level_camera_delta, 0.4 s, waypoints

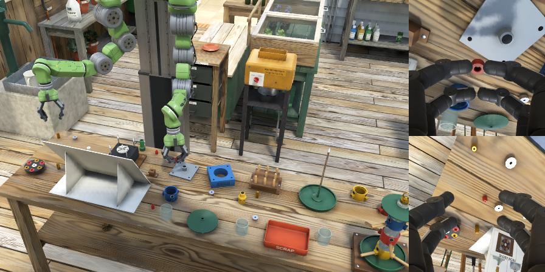R -752 1102 1701, 5 99 -16, 96 0 29, 54, tips 18 -35 146, 18 35 147, -18 35 146, -18 -35 146. L -119 1183 1448, 5 98 -20, 98 0 22, 11, tips 18 14 131, 18 -13 131, -18 -8 129, -18 9 130. Base. Camera 1270, 1 58 81, 100 -1 0

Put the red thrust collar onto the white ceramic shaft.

R502499499500500500501t500500500i500500500m500500500r500500500 L502501499500500501489t500498499i500504498m500499501r500500500 B496473500
